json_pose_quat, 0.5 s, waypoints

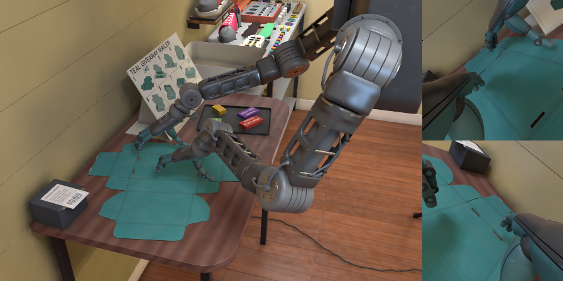R 648 -100 866, 3 2 -100, 86 51 3, 96, tips 15 -36 107, 21 130 107, 4 130 108, -13 131 105. L 512 25 873, 3 0 -100, -100 6 -3, 96, tips 15 36 106, 21 -130 107, 4 -130 108, -13 -130 105. Base. Camera 71 1099 1741, 26 -80 -54, -95 -30 -2
{"right": {"position": [0.648, -0.100, 0.866], "rotation": [0.009, 0.493, 0.870, 0.015], "gripper": 0.096, "thumb": [0.015, -0.036, 0.107], "index": [0.021, 0.130, 0.107], "middle": [0.004, 0.130, 0.108], "ring": [-0.013, 0.131, 0.105]}, "left": {"position": [0.512, 0.025, 0.873], "rotation": [0.009, -0.685, 0.728, -0.012], "gripper": 0.096, "thumb": [0.015, 0.036, 0.106], "index": [0.021, -0.130, 0.107], "middle": [0.004, -0.130, 0.108], "ring": [-0.013, -0.130, 0.105]}, "base": [0.000, 0.000, 0.000]}

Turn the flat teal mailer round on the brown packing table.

{"right": {"position": [0.647, -0.099, 0.834], "thumb": [0.015, -0.037, 0.106], "middle": [0.004, 0.130, 0.109]}, "left": {"position": [0.512, 0.023, 0.832], "rotation": [0.010, -0.682, 0.731, -0.013], "thumb": [0.015, 0.037, 0.106], "index": [0.021, -0.129, 0.107]}}
